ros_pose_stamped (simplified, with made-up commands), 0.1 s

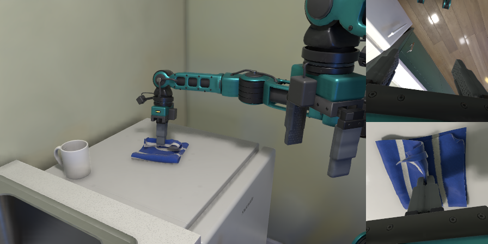R 454 -646 42, 12 15 -98, -51 -84 -19, 4. L 346 -29 289, 0 0 -100, 0 100 0, 94. Camera 650 329 511, -25 -89 -38, -96 28 -1
right_pose: {position: {x: 0.4540, y: -0.6465, z: 0.0423}, orientation: {x: -0.958, y: 0.269, z: -0.037, w: 0.091}}
right_gripper: {position: 0.0039}
left_pose: {position: {x: 0.3457, y: -0.0294, z: 0.2887}, orientation: {x: -0.001, y: 1.000, z: 0.000, w: 0.000}}
left_gripper: {position: 0.0940}

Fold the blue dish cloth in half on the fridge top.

right_pose: {position: {x: 0.4503, y: -0.6536, z: 0.0270}, orientation: {x: -0.963, y: 0.269, z: -0.012, w: 0.028}}
right_gripper: {position: 0.0061}
left_pose: {position: {x: 0.3456, y: -0.0294, z: 0.2887}, orientation: {x: -0.001, y: 1.000, z: 0.000, w: 0.000}}
